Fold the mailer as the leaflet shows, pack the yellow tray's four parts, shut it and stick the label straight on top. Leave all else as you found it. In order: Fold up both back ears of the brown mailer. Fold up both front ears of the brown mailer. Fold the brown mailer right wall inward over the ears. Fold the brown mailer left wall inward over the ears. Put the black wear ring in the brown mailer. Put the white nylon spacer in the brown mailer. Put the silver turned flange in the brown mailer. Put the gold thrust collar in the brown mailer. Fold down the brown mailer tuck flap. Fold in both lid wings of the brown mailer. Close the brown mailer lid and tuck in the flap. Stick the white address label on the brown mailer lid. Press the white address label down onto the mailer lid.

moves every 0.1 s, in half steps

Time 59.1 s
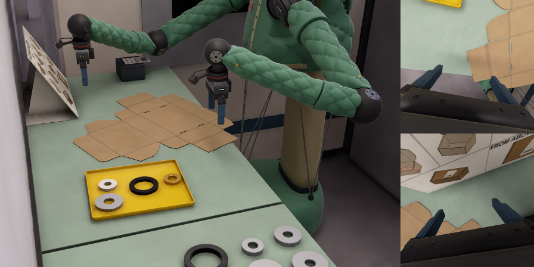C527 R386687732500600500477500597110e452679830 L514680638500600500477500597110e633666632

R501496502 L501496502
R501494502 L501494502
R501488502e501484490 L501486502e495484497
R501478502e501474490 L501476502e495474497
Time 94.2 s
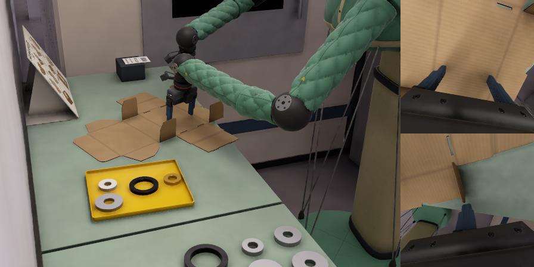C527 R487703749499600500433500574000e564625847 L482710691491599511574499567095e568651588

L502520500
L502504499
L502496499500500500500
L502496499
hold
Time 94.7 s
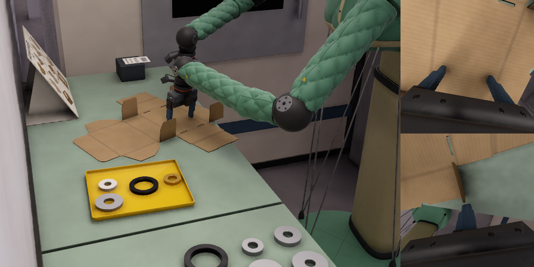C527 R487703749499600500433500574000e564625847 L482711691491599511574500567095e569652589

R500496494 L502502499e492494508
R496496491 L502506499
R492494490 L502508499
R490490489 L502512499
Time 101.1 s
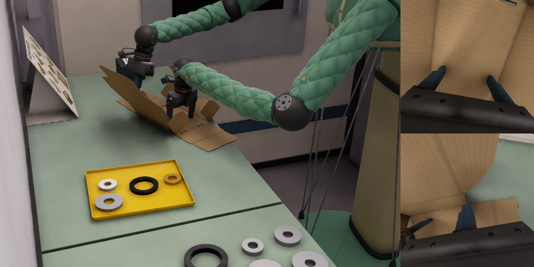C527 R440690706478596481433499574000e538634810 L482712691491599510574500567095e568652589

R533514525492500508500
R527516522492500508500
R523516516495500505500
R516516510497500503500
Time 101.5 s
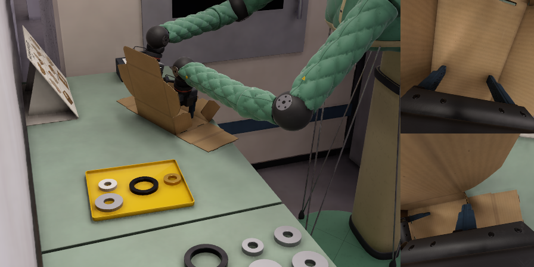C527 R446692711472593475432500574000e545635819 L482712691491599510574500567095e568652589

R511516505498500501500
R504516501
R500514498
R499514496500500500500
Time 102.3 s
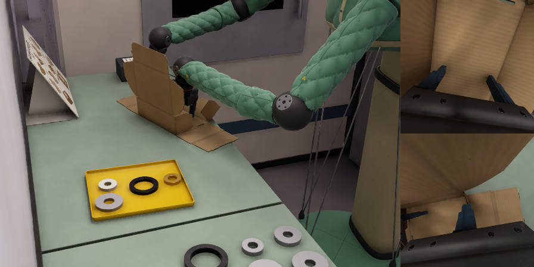C527 R447693712472592475433500574000e547636820 L483709692491599510575500567095e568651589

L525408508497500497500
L537402509495500495500
R503514495 L550414507493500494500
L558428500493500494500
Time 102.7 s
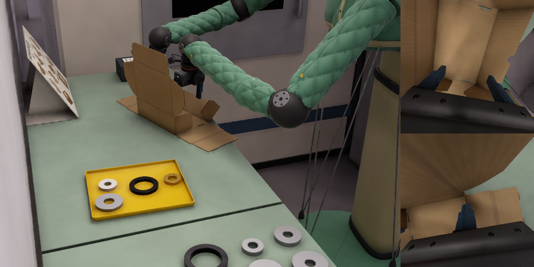C527 R447693712472592475433499574000e547636821 L491691693495600506574500567095e565648587

L570456491494500492500e500492485
L579480483494500492500e511500480
L570500479493500494500
L553514479495500495500
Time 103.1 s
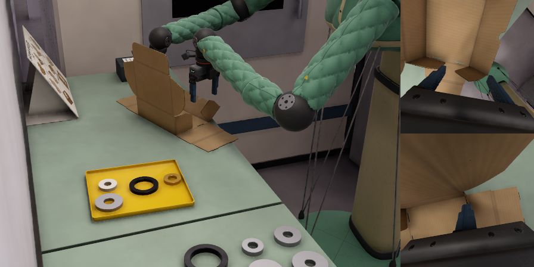C527 R447693712471592475433499574000e547636820 L505688690499600501574500567095e569648582

L526524480
L506528483499500498500
L499518489
L499506496
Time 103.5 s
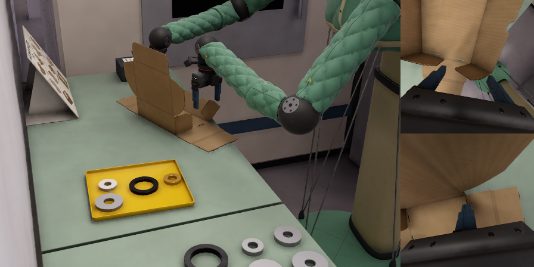C527 R447693712472592475433499574000e547636820 L507692688500600500574499567095e571650580

hold
hold
L499502496
L495508495
L492508492
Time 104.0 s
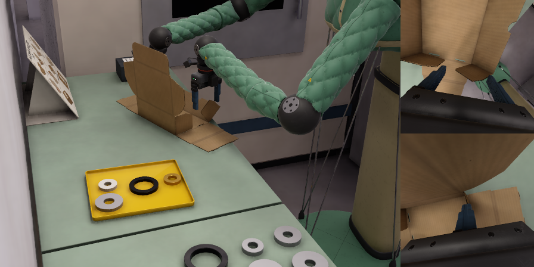C527 R447693712472592475433499574000e547636820 L506693687500600500574499567095e572650580

L489502487
L482496481
L477492478
L475492475
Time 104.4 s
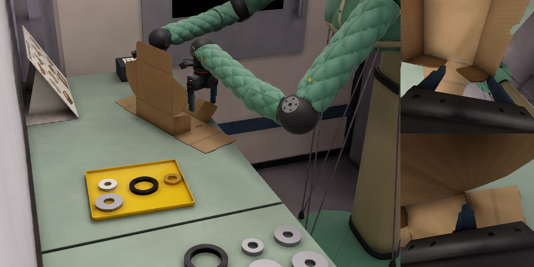C527 R447694712472592474432500574000e547636820 L502693684501600501574499567095e571648579

L474498473
L473504475
L475508475498500501489
L482512481
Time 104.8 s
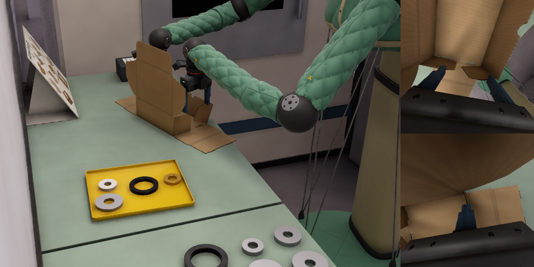C527 R447694712471592474433500574000e547636820 L496692679501600501574498567095e570646577

L488518489499500504480
L494520492
L498522493
L501524496
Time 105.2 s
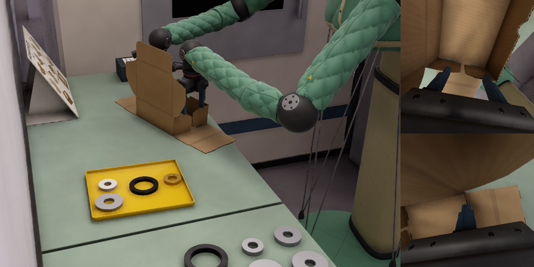C527 R447694712471592474433500574000e547636820 L494694677501600502574498567075e570646576

L504524499
hold
L508524502
hold
hold
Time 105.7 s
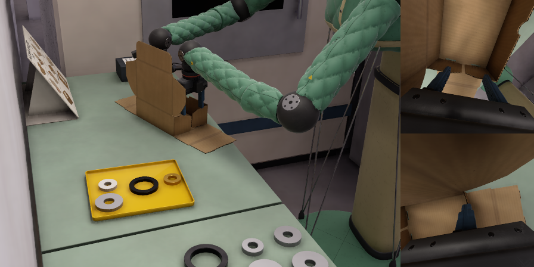C527 R447694712471592474432500574000e547636820 L493694677502600502575497567074e570646576

R502484499
R503464505500500498500
R500462539506500493500e487472517
R501478577511502488500e493464529 L510522502495500503507
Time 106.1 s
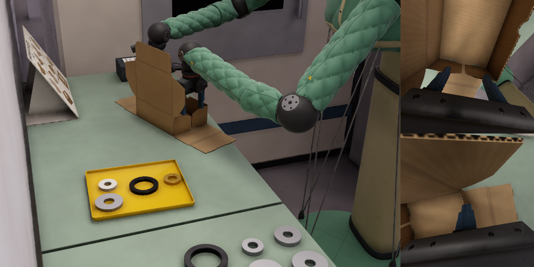C527 R447689718474594477433499574000e546633823 L493694677502600502575498567075e570646576

R494492596512502487500
R489502590512500485500 L511524505
R473516580512500485500
R457530570514502485500
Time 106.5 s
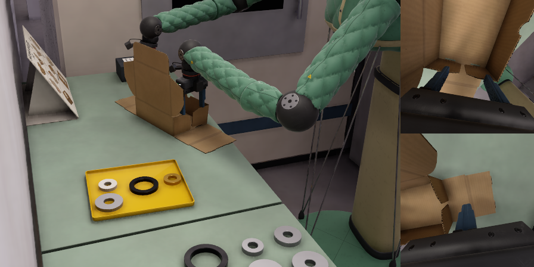C527 R442691736484598486433500574000e546627828 L494694677502600501575498566081e569645576

R447542561514502485500 L508526500
R442546555514500487500
R443548553514500487500
R448546551511502488500
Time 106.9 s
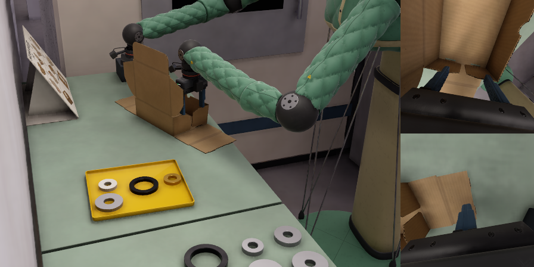C527 R430702748495600495434500575000e539626821 L494694677502600501575498566081e569645577

R459542539511502490500
R473538526508500494500
R487534511505500497500
R498530500
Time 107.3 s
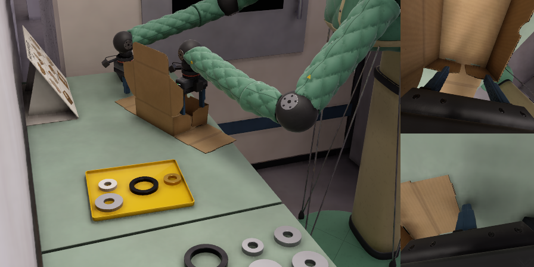C527 R424711753500600499434501575000e534627813 L494694677502600501575498566081e569645577

R503516497
hold
hold
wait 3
R503496497
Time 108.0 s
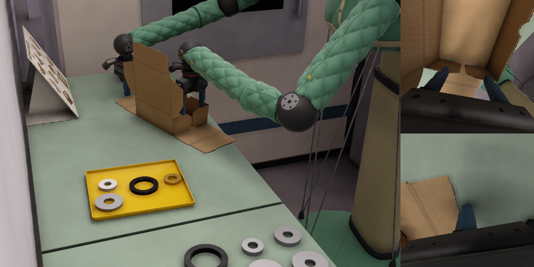C527 R424712753499600500434500575000e534628812 L494694677502600501575498566081e569646576

hold
hold
hold
R506500493
R509502488
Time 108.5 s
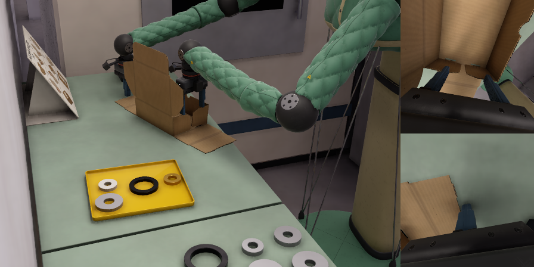C527 R425713752499600500434500575000e534628812 L494694677502600501575498566081e569646576

R512500487
R512496487
R509492490
R506484493
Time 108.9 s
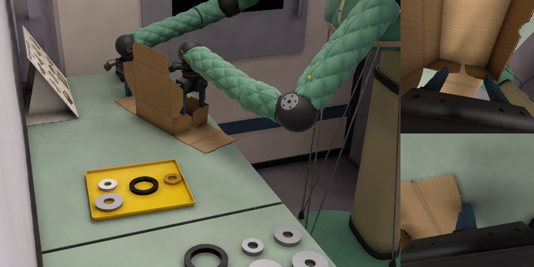C527 R426712751499600500434499575000e535629812 L494694677502600501575498566081e569645576

R506470491e487488495
R510454486
R518442480
R521448476
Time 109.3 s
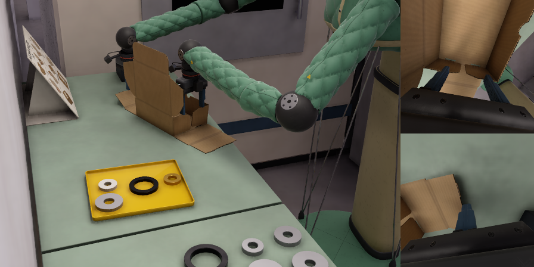C527 R428703749499600500434499575000e534625815 L494694677502600501575498566081e569645576

R509482490
R492524508
R485552519
R485560517
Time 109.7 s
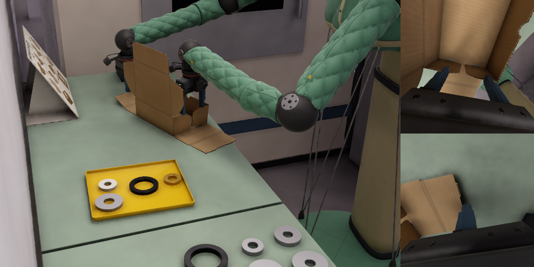C527 R426709751499600500434500575000e534626814 L494694677502600501575498567081e569646576

R493540511
hold
R502496500
hold
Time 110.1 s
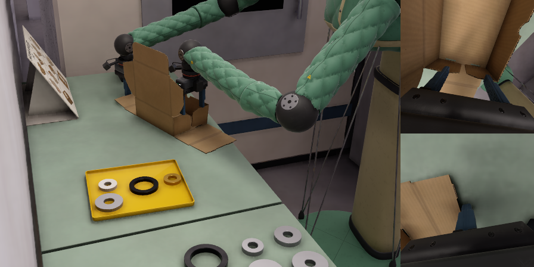C527 R425712752499600499434500575000e534628812 L494694677502600501575498567081e569646576

R503498497
R507498489495500495500
R510494484488498489500
R512480485481498485500
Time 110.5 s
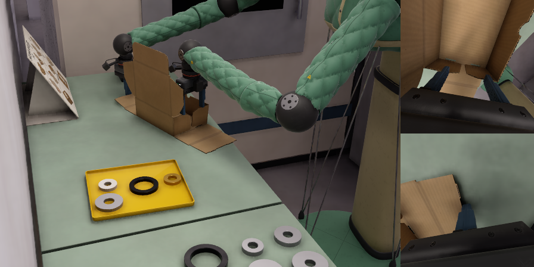C527 R426711750505600494434508575000e534628811 L494694677502600501575498567081e569646576

R513464483478500482500
R518458480476500479500
R523456473476500479500
R529456466483500485500
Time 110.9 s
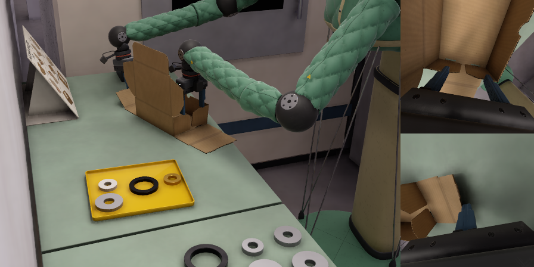C527 R429703747519596478437529572000e533628811 L494694677502600501575498566081e569645576

R535454461
R539448454503500503500e499492510
R544438449508500508500
R547436446513500512500
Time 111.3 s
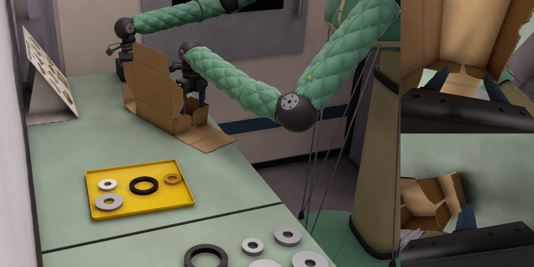C527 R438691737516597481436525572000e535626816 L494694677502600501575498567081e569646576

R550442443515500512510
R548450442517500515500
R548462442517500515530
R547474446517500515500
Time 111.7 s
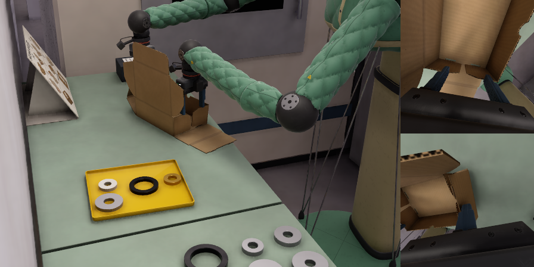C527 R448682726504600494434507575000e536625818 L494694677502600501574498567081e569646576

R542486451515500512540
R535500460511500507540
R527510468503500503540
R517522482500500500532
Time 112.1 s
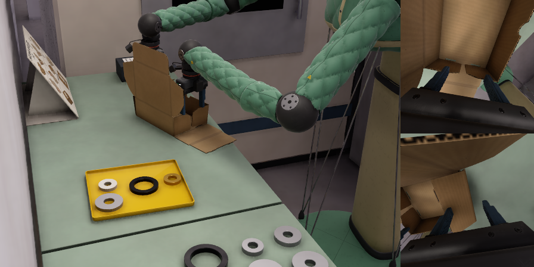C527 R454683718499600500434500575079e535626816 L494694677502600501574498567081e569646577

R508530494500500500512
R508536494
R509536490500500502493
R507538487497500503500
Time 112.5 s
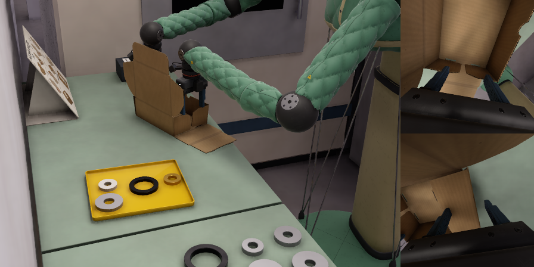C527 R455690716499600499434500575074e537629814 L494694677502600501574498567081e569646577

R505542487494500507483
R502542484491500512500
R496538483488500515491
R492534482485500519500e520518503
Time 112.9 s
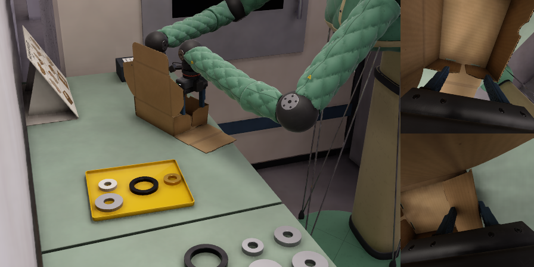C527 R455699713491599492434500575051e541634814 L494694677502600501575498567081e569646577

R487534484482500522491
R485530488481500524500
R484524492482500522490
R482518497485500517490
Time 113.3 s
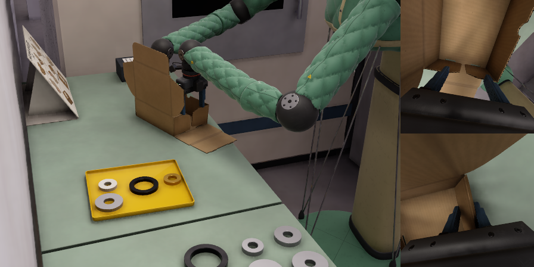C527 R452705711476595479434500575033e547637818 L494694677502600501575498567081e569645577

R485514500488500513490 L508526500497500503497
R486504505494500509486 L507526498
R490500508499500504468
R492496506
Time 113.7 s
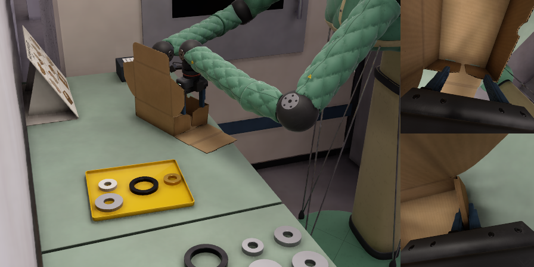C527 R449707713472593475433500575009e549639819 L494694678502600501575498566079e569646577

R498496501 L505526497
R498494501
R498492501
hold
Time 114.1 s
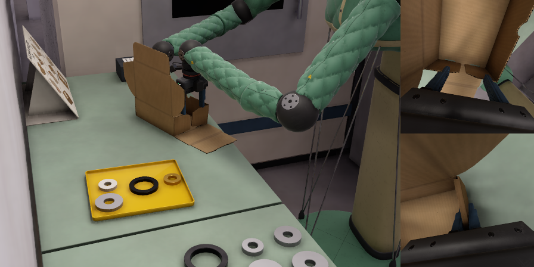C527 R449707713472593475433499574008e549639819 L494694678502600502575497566078e569646577

hold
hold
R498500501498502500506
R498508501
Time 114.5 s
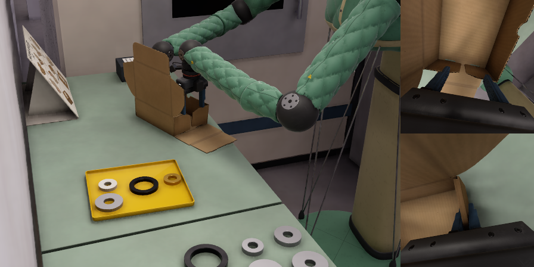C527 R449707713472593475433500575008e549639819 L494694678502600501575498566078e569646577

R498512501
R498520501
R498526501
R498534501 L505526497497500503500
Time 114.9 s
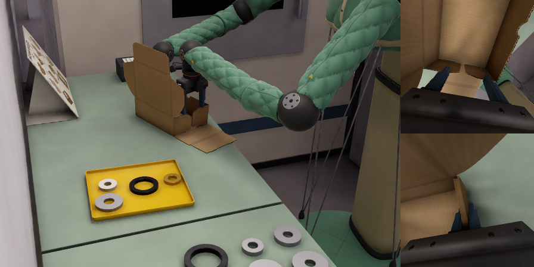C527 R449708713471592474433500574009e549639819 L494694677502600502574498567078e569646577

R500538502502502499506
R500540502
R500538502
R500540502
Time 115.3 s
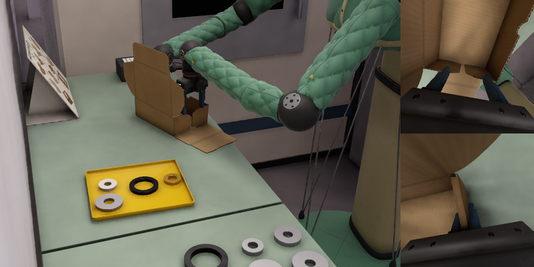C527 R449710713472593475433500575010e549640818 L494694677501600502574498567077e569646577

R500538502500502500500
hold
hold
hold
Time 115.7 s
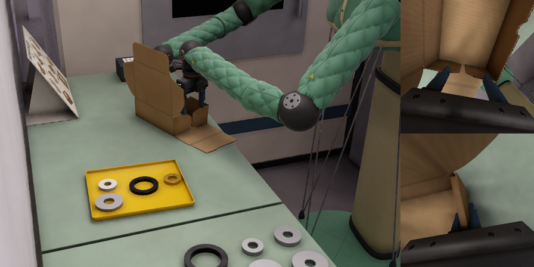C527 R449711713473593475433500575009e549640817 L494694677501600502574498567076e569646577

R500530502 L504494499
R500526502 L510468494497496503490
R500524502 L524462477497474503500
R500520500 L542474457500450502476
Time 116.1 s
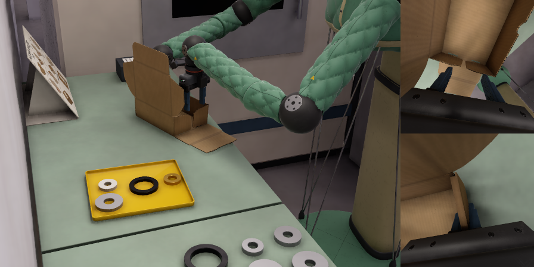C527 R449711713473593475433500575009e549640818 L497689674500600500565500576057e571646575

R498516500 L554488444500438500500
R498514500 L552498443500436500489
L545512446500438500500
L543524445500436500488e564528475
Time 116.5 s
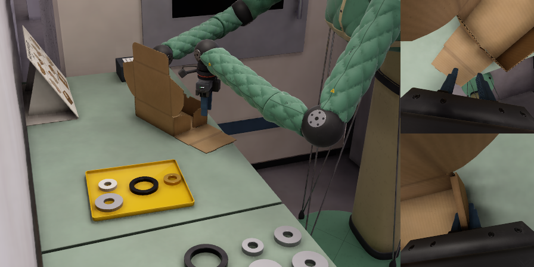C527 R449711713473593476434500575009e549640818 L507690662500600501523499597033e586652567

L541532446498436500500e566526478
L539538446498436500488
L537540445500436500500
L537540445500436500490
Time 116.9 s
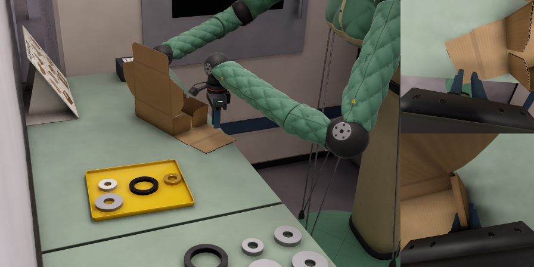C527 R449711713473593476434500575009e549640818 L515698651500600500476500597009e602658563

L536540447500436500500
L535540451500440500493
L529538460500450500500
L520536470500462500500
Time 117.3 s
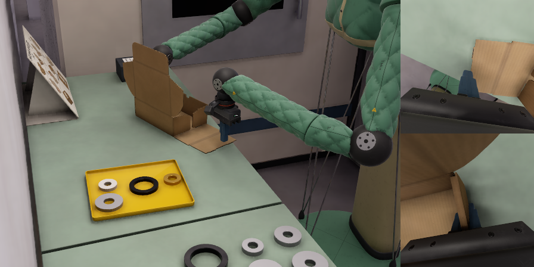C527 R449711713473593476434500575009e549640817 L522706641500600501439500579000e617664562

L510536486500480500500
L502534499498492501500
L500520502
L500504502500500500500
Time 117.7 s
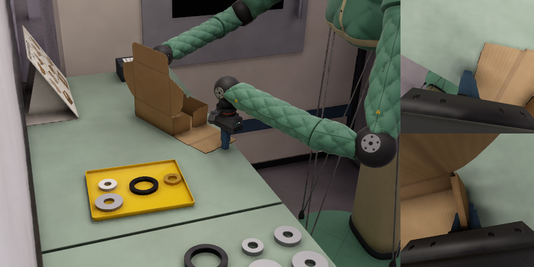C527 R449711713473593476434500575009e549640817 L522712640500600500434500575000e621666563

L500498500
hold
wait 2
L501498502
L501498504
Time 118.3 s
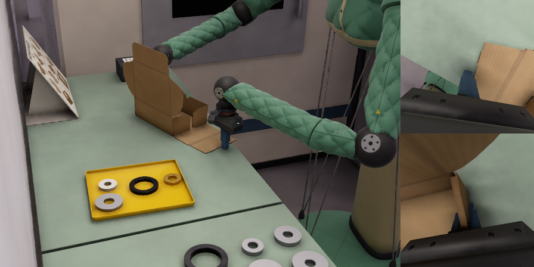C527 R449711713473593476434500575009e549640817 L522712641500600500434500575000e621666563

hold
hold
hold
L495500503e485498502
L492502506
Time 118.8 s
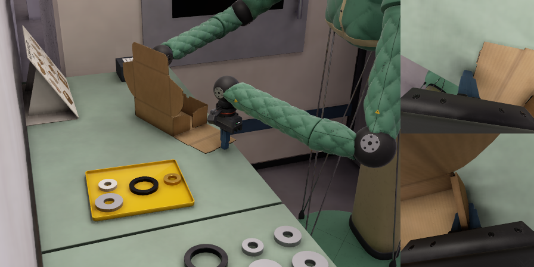C527 R449711713473593476434500575009e549640817 L522712641500600500434500575000e620666563

L491502510
L491500512
L494492509
L496486507
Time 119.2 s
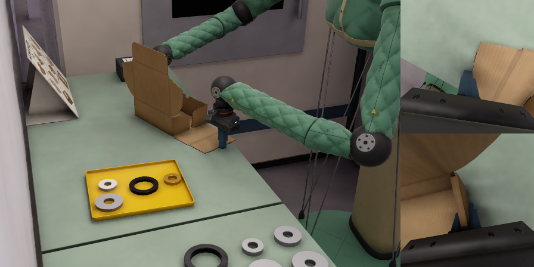C527 R448711713473593477434499575009e549640817 L520712642500600500434501575000e618666564

L496470507
L493456511
L487444519
L484446523
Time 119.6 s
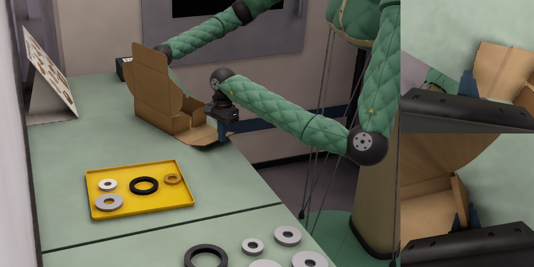C527 R448711713473593477434499575009e549640817 L519704644501600500434501575000e615665565

R505514497 L494480509
L511524490
L520552480
L520562480
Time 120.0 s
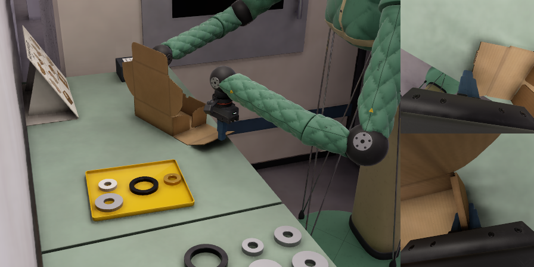C527 R448711713473593476434499575009e549640817 L520707643500600500434500575000e617666565

L512542487e514500493
Le499498498
hold
hold
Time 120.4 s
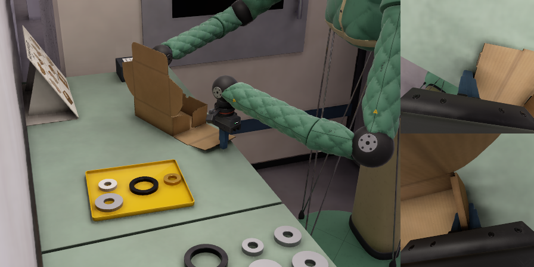C527 R448711713473593477434499575009e549640817 L521712641500600500434500575000e620666563

L496498507505498505500
L488496513512498511500
L488482513518500517500
L488464513524500521500
